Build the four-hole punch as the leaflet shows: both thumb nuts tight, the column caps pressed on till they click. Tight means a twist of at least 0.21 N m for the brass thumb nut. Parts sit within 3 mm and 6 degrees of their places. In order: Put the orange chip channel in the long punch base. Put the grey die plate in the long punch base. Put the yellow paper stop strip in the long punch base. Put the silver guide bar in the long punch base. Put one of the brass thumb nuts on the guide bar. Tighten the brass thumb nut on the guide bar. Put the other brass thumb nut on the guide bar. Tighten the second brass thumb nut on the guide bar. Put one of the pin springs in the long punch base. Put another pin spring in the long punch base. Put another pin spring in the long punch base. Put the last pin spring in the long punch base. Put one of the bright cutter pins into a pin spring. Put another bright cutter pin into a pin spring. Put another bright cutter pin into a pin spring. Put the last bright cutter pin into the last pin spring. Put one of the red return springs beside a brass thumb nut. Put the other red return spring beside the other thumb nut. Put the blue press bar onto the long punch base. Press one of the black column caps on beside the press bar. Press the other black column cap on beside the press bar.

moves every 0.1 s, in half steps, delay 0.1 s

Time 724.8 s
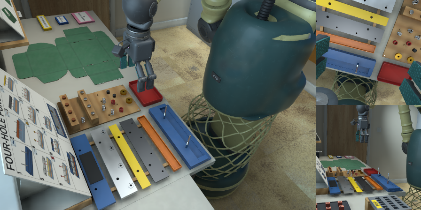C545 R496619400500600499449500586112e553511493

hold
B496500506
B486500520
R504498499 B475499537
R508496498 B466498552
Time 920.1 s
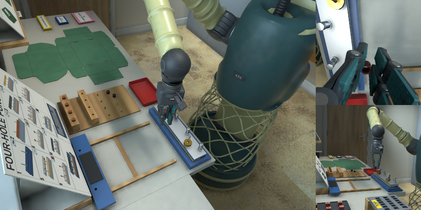C545 R526656393499600500402499482015e496553501

R586486437e541486427
R577490443e538490434
R564502455e531496446
R540506470e520502463
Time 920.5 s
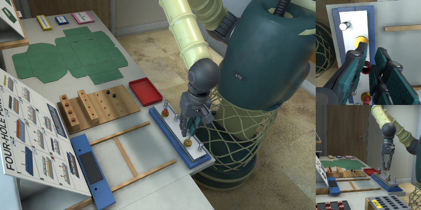C545 R543654380499600500402499482015e505550485

R516504488e507502486
Re498500500
hold
hold
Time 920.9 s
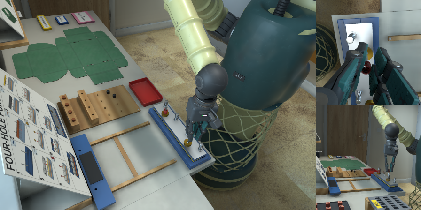C545 R547654378500600499402500482015e508550480

R500510500
R500518500
R500524500498500500500
R500524500
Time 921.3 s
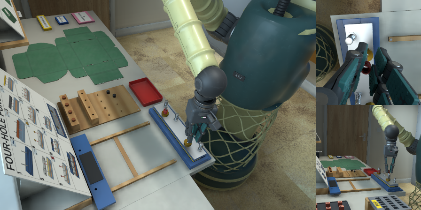C545 R547657378500600499402500482015e507551480

R500524500
R500524500e496512491
R502524500e494514491
R500522500
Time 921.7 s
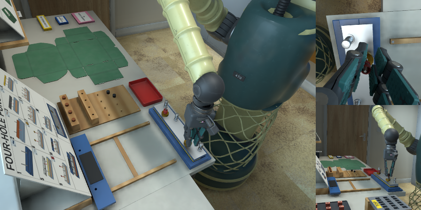C545 R547663378500600499402499482015e507553478

R500516500
R500512500
hold
hold
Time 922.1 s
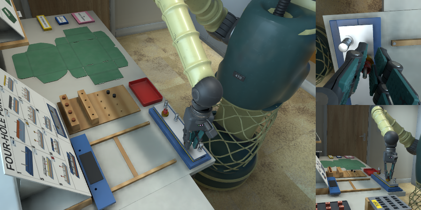C545 R547666378500600499402499482015e506554477

hold
hold
R500502500500500500514
R500502500500500500512
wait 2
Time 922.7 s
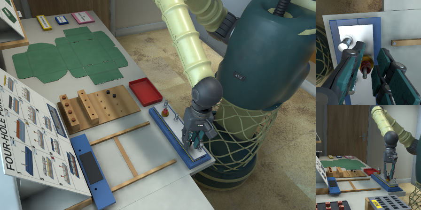C545 R546666378500600499402499482027e506554476

R502484500
R502458500
R498432498e503480524
R492414494e504478526
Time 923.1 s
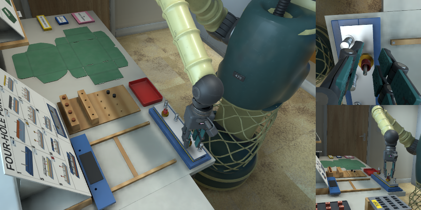C545 R547662378500600499402499482027e507552478

R473434480502496500500e499494513
R447480457502492500500e489522486
R427516441502490500500e480544468
R420528436500488500500e481550461
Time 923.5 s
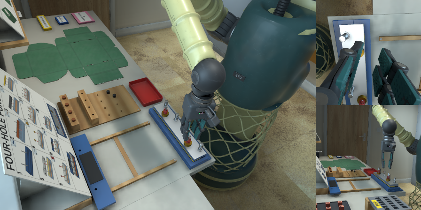C545 R541649373500600499402499479027e506552480

R420526438498488500500e483550463
R422526438498488502500e487550460
R422528436500488502500e490550457
R422528436498488502500e492552455
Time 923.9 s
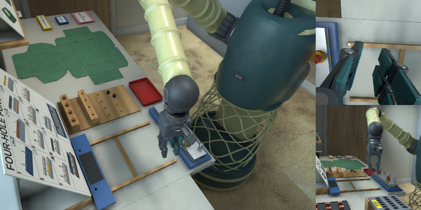C545 R523655359500600499404500471027e502563472

R422526436498488502500e494554456
R422526436498488500500e500556453
R422528436498488500500e503558450
R422528438498488502500e506560447
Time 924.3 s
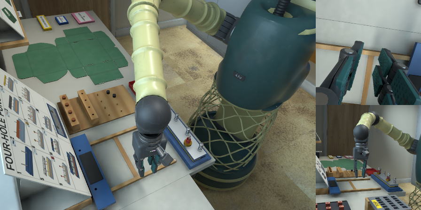C545 R505660345500600500407500462027e501575461

R420526438498486502500e511564442
R420526436498488502500e519568438
R432530444498490502500e522566442
R449534458498492502500
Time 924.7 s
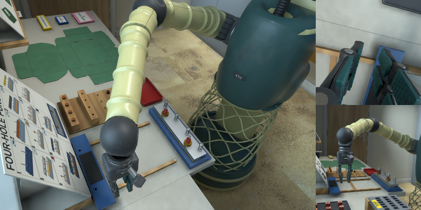C545 R488665332500600500411500454027e504590449

R469528474498494502500
R488514491
hold
hold
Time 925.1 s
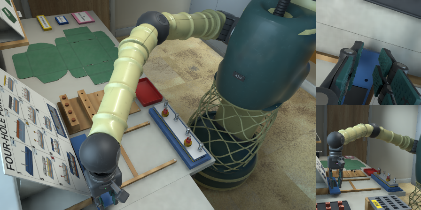C545 R480671326500600500413500450027e507598442

hold
R500516498500500502539
R500530498
R502536498
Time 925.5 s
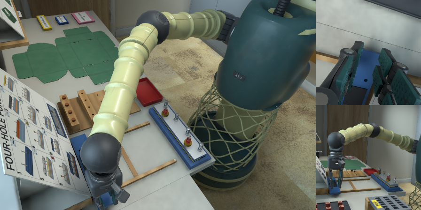C545 R480672326499600500413499450028e507598442

R500532498498500500500
R500528500
R500524500
R502514500
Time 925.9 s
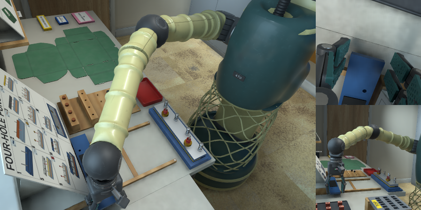C545 R480679326499600499413498450066e506601441

hold
hold
hold
R500500500500500500476
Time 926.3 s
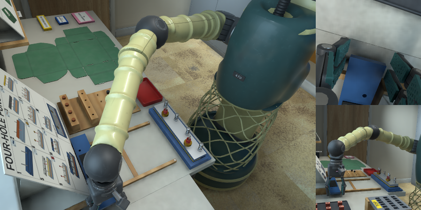C545 R480681326499600499413498450066e506602441

hold
hold
hold
R502498502
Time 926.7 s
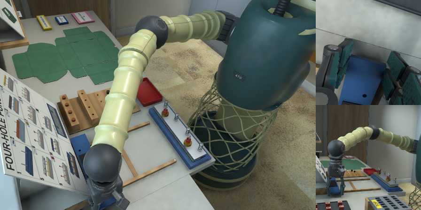C545 R480681326499600499413498450055e506602441

R510498506
R519498512e489490515
R524498515
R524498513
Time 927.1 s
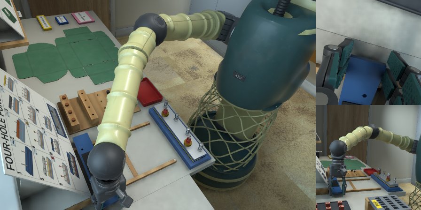C545 R483681327499600499414498450055e505601443

R521498512
R521500512
R514498507
R505498503
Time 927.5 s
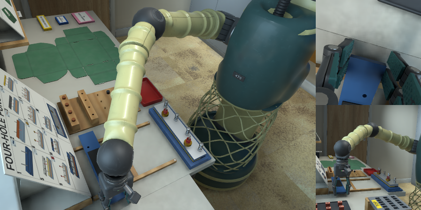C545 R487681330499600499414498450055e503597446

hold
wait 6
R500498500500500500514
R500498500500500500510
hold
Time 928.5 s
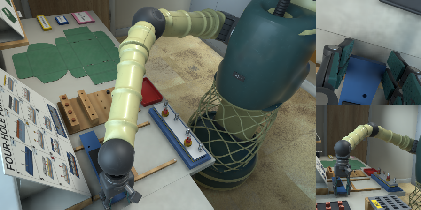C545 R487681330499600499414498450056e503597446

hold
R492500512
R479498534
R464496557e461482554
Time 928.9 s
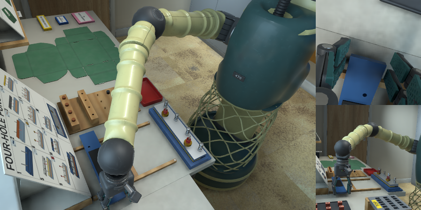C545 R487681331499600499414498450066e503597447

R454496576e451480571
R452498585e450478579
R451498589e453478581
R455500580e461484572
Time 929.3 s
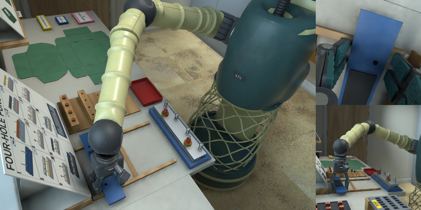C545 R478680346498600499414498450066e493592461

R463500564e472488556
R476504540e481496535
R489500517e493498514
hold
